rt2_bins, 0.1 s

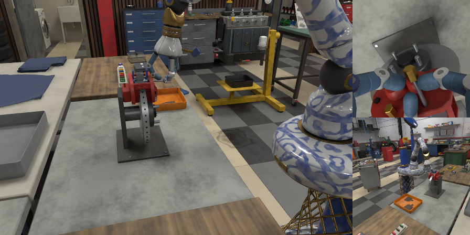R 496 -282 1028, 19 0 -98, 79 60 15, 18, tips 0 -17 132, 15 9 132, -15 8 133. Base. Camera 654 540 1318, -21 -86 -46, -97 24 -1

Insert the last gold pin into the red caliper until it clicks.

0 127 128 131 129 121 128 224 128 128 128 128 128 128 128 128 128 128 128 128
